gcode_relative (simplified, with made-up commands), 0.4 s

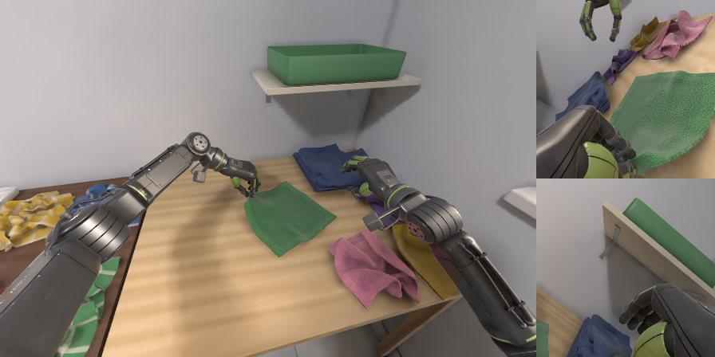R 559 -224 946, 69 20 -70, 67 21 72, 36, tips 15 21 124, 21 72 125, 4 73 125, -12 73 122, -28 75 109. L 610 58 847, 6 -17 -98, -6 98 -18, 1, tips 12 -36 125, 18 -53 126, 3 -52 126, -13 -47 122, -27 -49 109. Base. Head 0 38. Camera 109 -1 1302, 79 0 -62, 0 -100 0

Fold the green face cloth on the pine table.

T1 G91 G1 X0.1 Y0.6 Z29.5 A0.0 B0.0 C0.0 S36.0
T2 G91 G1 X-0.1 Y-0.3 Z-1.0 A0.0 B0.0 C0.0 S0.0
